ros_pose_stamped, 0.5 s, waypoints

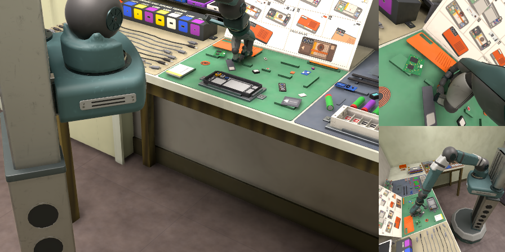R 557 408 -1, -9 -2 -100, 82 57 -8, 0, tips 18 36 106, 19 54 108, 6 43 67. Base. Camera -99 -1131 767, 26 82 -51, 95 -30 0
pose: {position: {x: 0.5567, y: 0.4079, z: -0.0012}, orientation: {x: -0.464, y: -0.885, z: 0.027, w: 0.034}}
gripper: {position: 0.0000}
thumb: {thumb_x: 0.0180, thumb_y: 0.0364, thumb_z: 0.1063}
index: {index_x: 0.0195, index_y: 0.0541, index_z: 0.1081}
middle: {middle_x: 0.0061, middle_y: 0.0434, middle_z: 0.0665}
base: {forward: 0.0000, left: 0.0000, turn_left: 0.000}

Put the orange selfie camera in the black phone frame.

pose: {position: {x: 0.5530, y: 0.4028, z: 0.0168}, orientation: {x: -0.469, y: -0.882, z: 0.026, w: 0.034}}
thumb: {thumb_x: 0.0185, thumb_y: 0.0398, thumb_z: 0.1047}
index: {index_x: 0.0194, index_y: 0.0518, index_z: 0.1063}
middle: {middle_x: 0.0060, middle_y: 0.0434, middle_z: 0.0654}
base: {forward: 0.0000, left: 0.0000, turn_left: 0.001}
